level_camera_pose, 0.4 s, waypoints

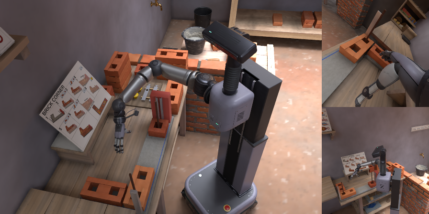R -259 1168 873, 19 98 -6, -24 -1 -97, 81, tips 13 -29 92, 18 107 93, 3 107 94, -10 108 90. Base. Camera 1344, -5 72 69, 100 7 0
R435792468519598494476499403081t500500500i500500500m500500500r500500500 B500500500

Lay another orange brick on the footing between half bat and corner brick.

Rm500501499 B415414497
